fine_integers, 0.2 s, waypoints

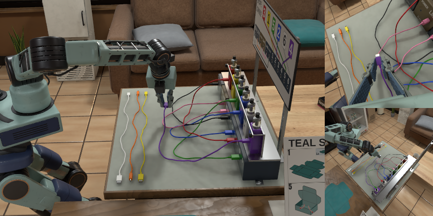R 473 -193 871, 28 34 -90, 77 -63 0, 16. Base. Camera -139 -1312 1623, 40 75 -52, 87 -49 -3
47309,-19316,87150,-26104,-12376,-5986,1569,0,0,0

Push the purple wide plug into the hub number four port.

46653,-24118,87642,-27679,-9708,-6158,26,-3,4,0
